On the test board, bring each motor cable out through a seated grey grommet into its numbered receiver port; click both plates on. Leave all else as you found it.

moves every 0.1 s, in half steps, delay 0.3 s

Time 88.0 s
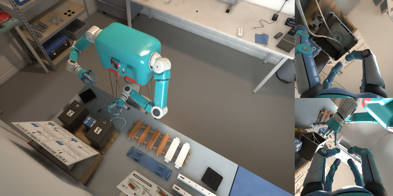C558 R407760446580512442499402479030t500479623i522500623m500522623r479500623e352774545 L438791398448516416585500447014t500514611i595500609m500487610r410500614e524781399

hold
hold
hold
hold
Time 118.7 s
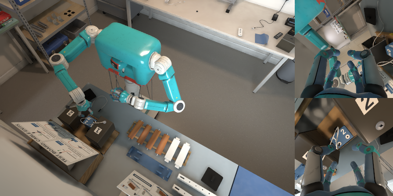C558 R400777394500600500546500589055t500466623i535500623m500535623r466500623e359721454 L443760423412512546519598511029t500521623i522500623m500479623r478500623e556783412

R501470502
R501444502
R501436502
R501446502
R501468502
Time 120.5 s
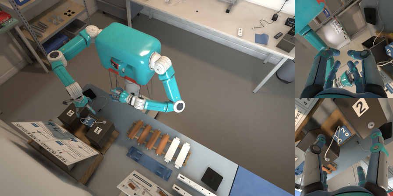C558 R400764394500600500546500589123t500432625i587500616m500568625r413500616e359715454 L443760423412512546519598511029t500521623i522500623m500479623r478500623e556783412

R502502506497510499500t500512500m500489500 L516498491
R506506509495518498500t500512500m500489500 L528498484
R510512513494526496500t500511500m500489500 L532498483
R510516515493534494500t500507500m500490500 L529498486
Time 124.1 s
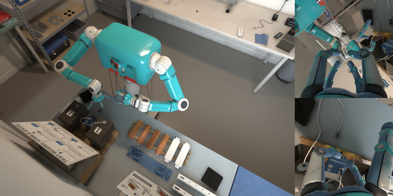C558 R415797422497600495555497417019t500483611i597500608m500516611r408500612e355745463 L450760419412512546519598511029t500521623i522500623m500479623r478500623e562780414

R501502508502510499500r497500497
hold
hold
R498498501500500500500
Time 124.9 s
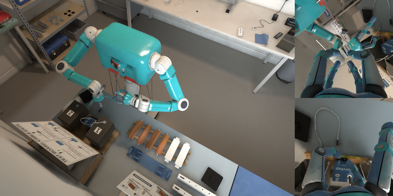C558 R415800425500600500536500407019t500483611i597500608m500516611r410500614e355749466 L450760419412512546519598511029t500521623i522500623m500479623r478500623e562780414

R493516505500464500500
R493516503500462500500
R493516505500462500500
R493516505500462500500
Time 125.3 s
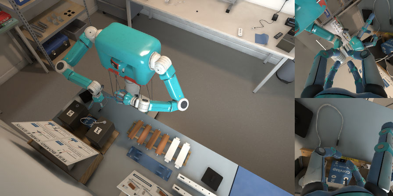C558 R414803426500600500551500414019t500483611i597500608m500516611r410500614e355749466 L450760419412512546519598511029t500521623i522500623m500479623r478500623e562780414

R493516505500462500500
R493516503500462500500
R493514503500462500500
R493514505501462502500
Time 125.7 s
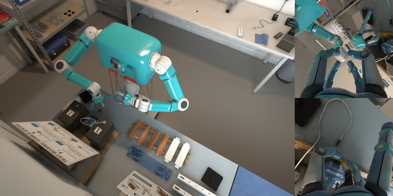C558 R413807426500600500574500432019t500483611i597500608m500516611r410500614e353749467 L450760419412512546519598511029t500521623i522500623m500479623r478500623e562780414

R493516505501462502500e496492500
R493516503500462500500e494490500
R491516504500462500500
R491516506500462500500
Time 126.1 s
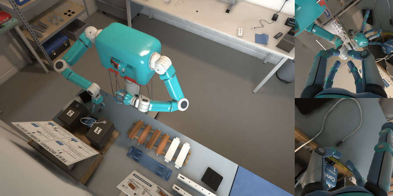C558 R411811427500600500590500456019t500483611i597500608m500516611r410500614e352748468 L450760419412512546519598511029t500521623i522500623m500479623r478500623e562780414

R493518505500464500500
R495532504500466500500
R495548504500472500500
R497560503500484500500
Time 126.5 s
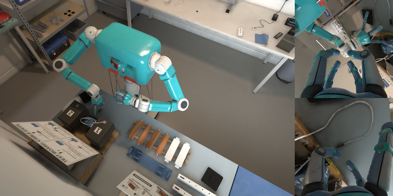C558 R409815428500600500599500483019t500483611i597500608m500516611r410500614e351746468 L450760419412512546519598511029t500521623i522500623m500479623r478500623e562780414

R498564501
R501552502
R501534502
R498526501r497500497
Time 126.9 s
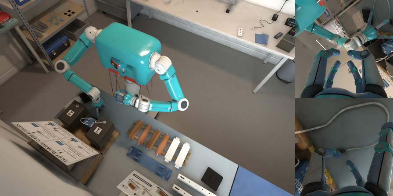C558 R408826428500600500600500500019t500483611i597500608m500516611r410500614e352750469 L450760419412512546519598511029t500521623i522500623m500479623r478500623e562780414

R497524497r497500498
Rr498500498
Rr498500498
R496512491r498500498
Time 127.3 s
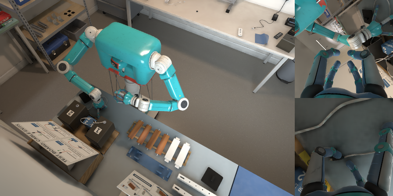C558 R409832429500600495600500500019t500483611i597500608m500516611r404500608e353755472 L450760420412512546519598511029t500521623i522500623m500479623r478500623e562780414

Rr499500499
hold
hold
hold
Ri499500501
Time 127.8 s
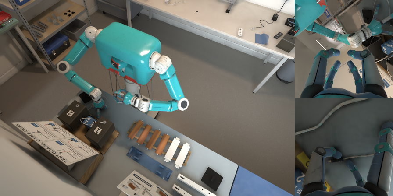C558 R409832430501600494600499500019t500483611i597500608m500516611r402500607e353755472 L450760420412512546519598511029t500521623i522500623m500479623r478500623e562780414

hold
Rr501500500
R496500489516494502500i499500500r501500500
R497490488518488501500i500500499r501500500
R498488486518482501500i500500499r501500499
R497490488518478501500i501500499r498500497
R496492491515478500500r497500496
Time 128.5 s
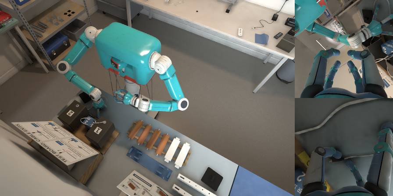C558 R408832429500600496600500502019t500483611i595500609m500516611r404500609e353754472 L450760419412512546519598511029t500521623i522500623m500479623r478500623e562780414

R497494493513482501500r496500495
R499496496509490501500i499500501r496500495
Ri500500501r495500494
Rr495500493
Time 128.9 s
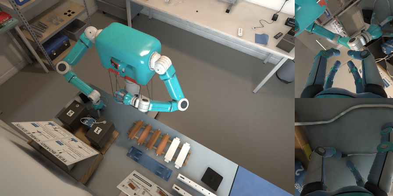C558 R408830427500600503598500518019t500483611i596500608m500516611r404500609e354752468 L450760419412512546519598511029t500521623i522500623m500479623r478500623e562780414

Rr495500493
Rr496500494
Rr495500493
Rr495500493
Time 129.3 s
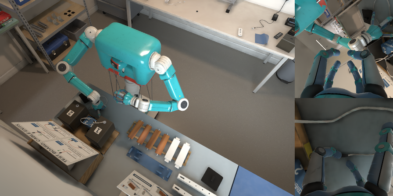C558 R408830427500600505598499521019t500483611i597500608m500516611r403500607e355751467 L450760419412512546519598511029t500521623i522500623m500479623r478500623e562780414

Rr494500492
Rr494500492
Rr494500491
R502496499500498500500r493500491
R503494503496496500500r493500490
R504492505494496500500r494500491
R503494507496496500500r501500501
Rr504500504
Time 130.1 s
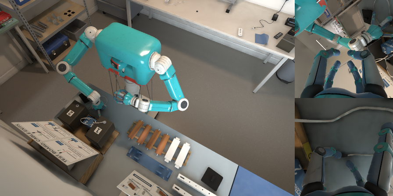C558 R408830427500600504598499522019t500483611i596500609m500516611r399500604e355751467 L450760419412512546519598511029t500521623i522500623m500479623r478500623e562780414

R501496502498500501500r505500505
hold
hold
R499508503
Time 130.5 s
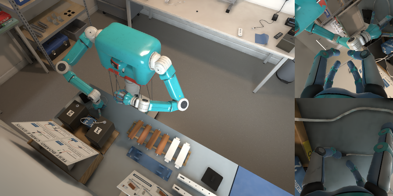C558 R408829428500600501597500524019t500483611i596500609m500516611r402500606e354751468 L450760419412512546519598511029t500521623i522500623m500479623r478500623e562780414

R500518504499500498500
R500518504
R501512502
R500510500
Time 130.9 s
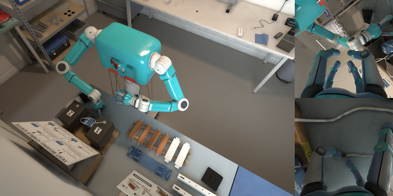C558 R408830428500600501597500524019t500483611i596500609m500516611r406500610e354751468 L450760419412512546519598511029t500521623i522500623m500479623r478500623e562780414

R500508500
R501504502
hold
Rm500501501
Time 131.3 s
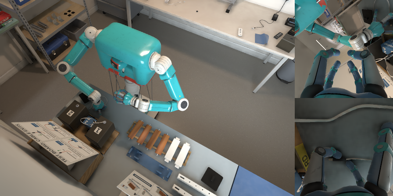C558 R408833428501600500597499524019t500484611i596500609m500516611r406500610e354753469 L450760419412512546519598511029t500521623i522500623m500479623r478500623e562780414

Rt500499501
Rt500503501m500497501r498500498
Rt500504501m500496501
hold
R499500503t500504501m500496501
Rt500504501m500496501
Rm500496501
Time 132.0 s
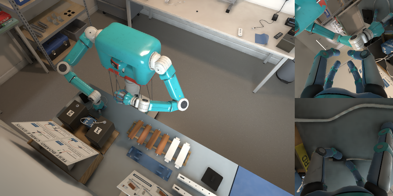C558 R408833428500600500597499524014t500486610i596500609m500514610r406500611e354753469 L450760419412512546519598511029t500521623i522500623m500479623r478500623e562780414

Rt500500499m500499499
Rt500503498i498500501m500495497r499500499
Rt500506496i495500504m500491494r502500501
R501500502i495500504r504500504
